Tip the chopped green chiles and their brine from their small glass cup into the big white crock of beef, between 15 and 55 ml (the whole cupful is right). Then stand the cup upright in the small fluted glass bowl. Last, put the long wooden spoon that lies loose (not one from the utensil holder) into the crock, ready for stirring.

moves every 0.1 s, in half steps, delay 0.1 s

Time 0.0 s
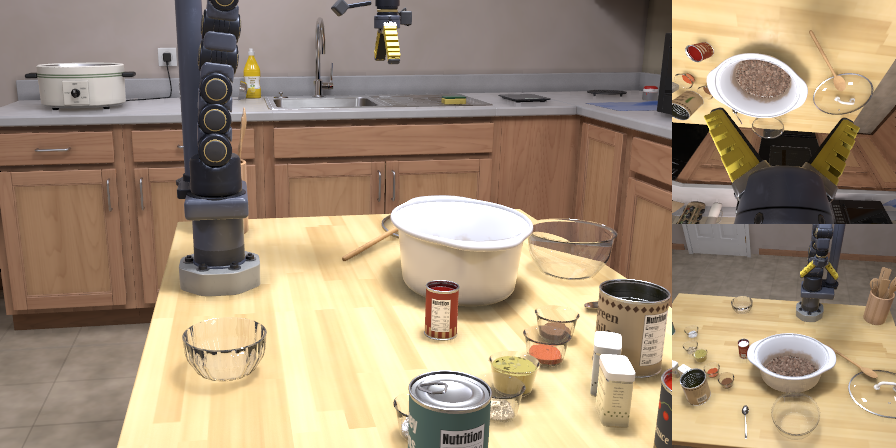C515 R525520612500600500486500599088e478460603

hold
R501502496500502500500
R505506487501504498500
R509514471501508496500
R513522456500514494500
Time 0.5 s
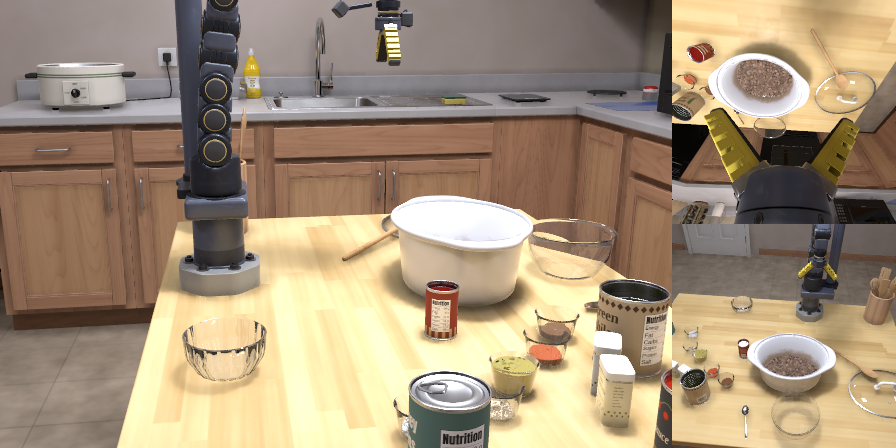C515 R525521610500600500488500599088e478461603

R519532439498522493500
R523540423499526491497
R527542414500528489500
R527544412500530489497
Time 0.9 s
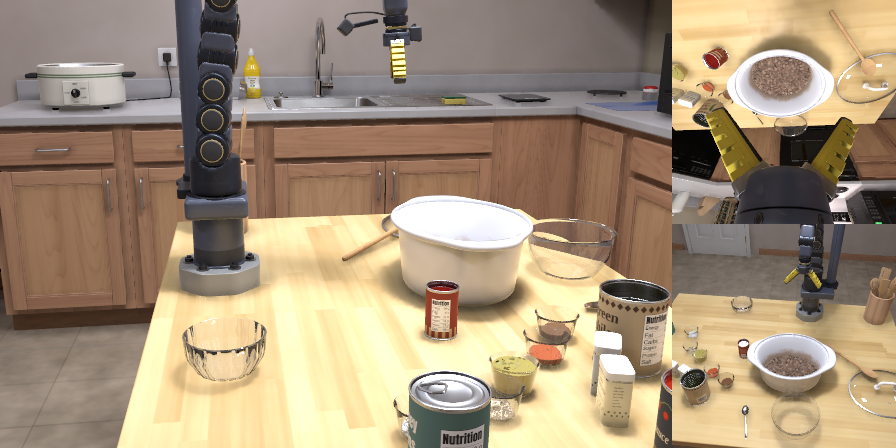C515 R531530593507600499508500600086e480464593

R527546412498530489500
R527546412498530489500
R527544412495530490500
R527542412495530490500
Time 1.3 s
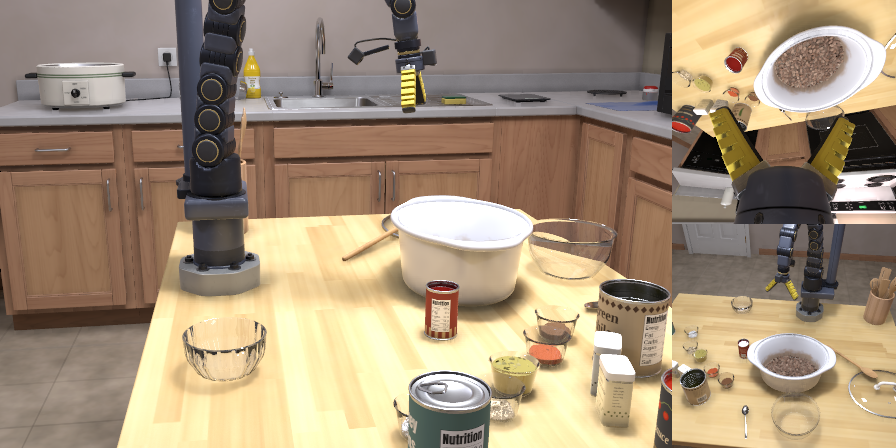C515 R536539576514599496528500596084e484468585

R528542410495530490500
R527544412495530490497
R529544413494530489500
R527544412493530491496
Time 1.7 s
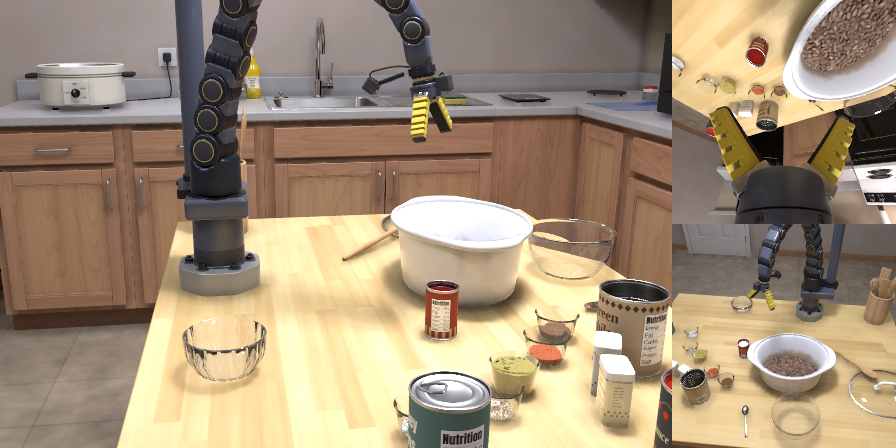C515 R543550554520597488552500586084e493476574

R528542410494528489500
R528544410493530491500
R527546412490530492500
R527544412490530492497
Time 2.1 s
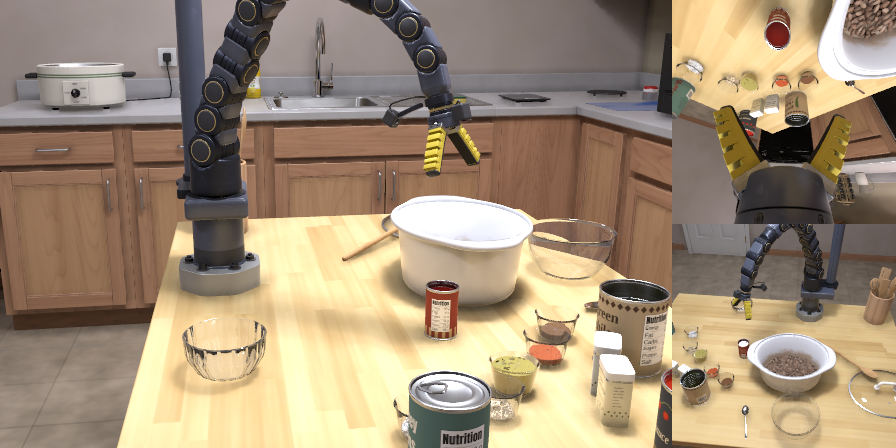C515 R548559536522595480568500574081e499483566

R529542413491530490500
R530546411490530492500
R530544411490530492500
R529544413490530494500
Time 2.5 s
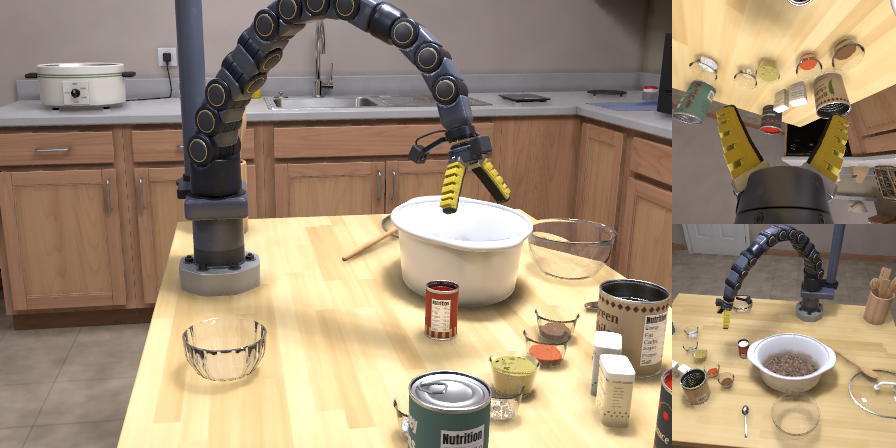C515 R554569517521592468582500557079e508494557

R528548415490530494500
R526556420491528495497
R523566429493528497500
R519576439494530498500
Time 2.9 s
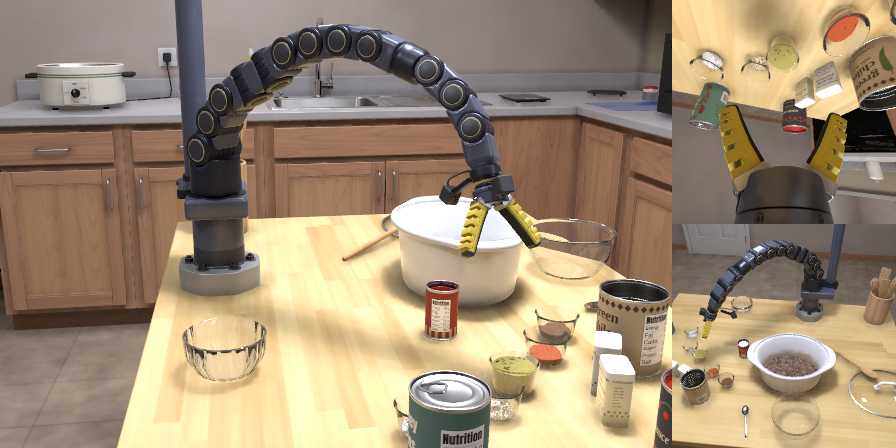C515 R560583496515589458594500534077e518515544

R514576452494526498500
R509570465496522499500
R508554479498516499500
R506536490500508500500
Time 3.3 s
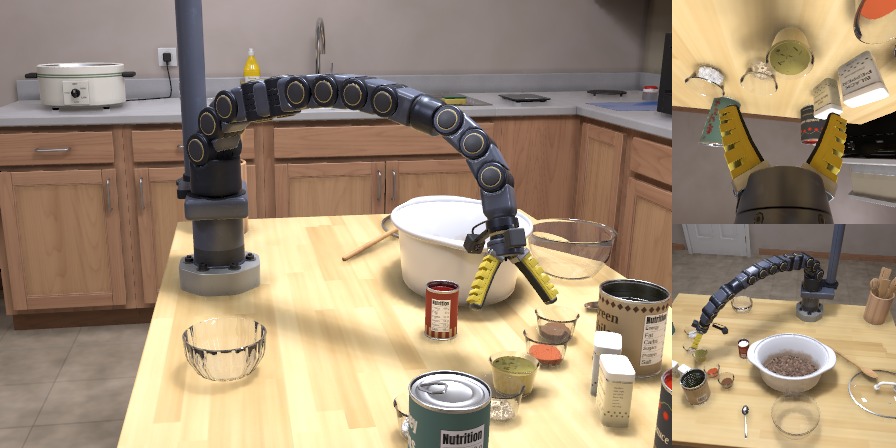C515 R562598488508588454598500518077e523534539

R502516494500504500500
R501508498
hold
hold
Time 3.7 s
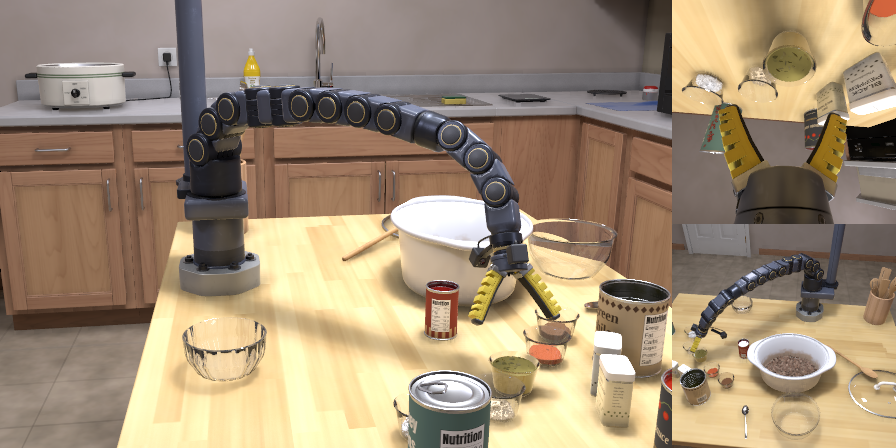C515 R562601487507588454599500516077e524537539

hold
R500508500
R503518499503500499500
R504534500506500500500
R504546500506500502500
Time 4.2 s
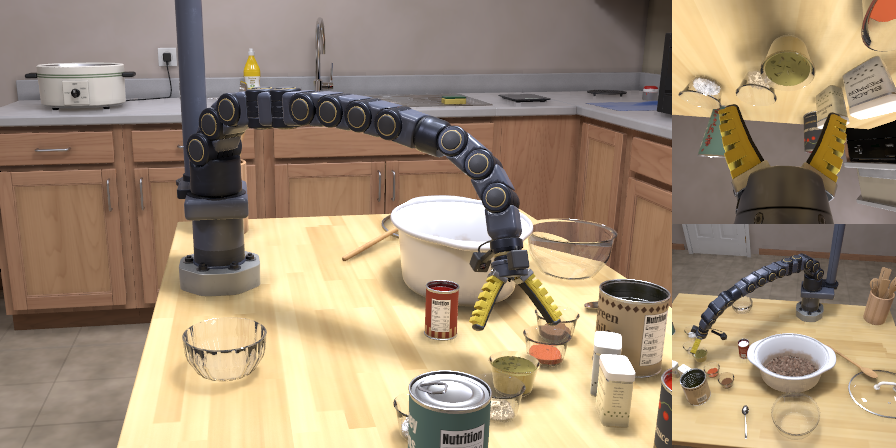C515 R563603487507589455599500516077e524539539

R503548499504500500500
R503544499503500499500
R501542498502500501500
R502540501
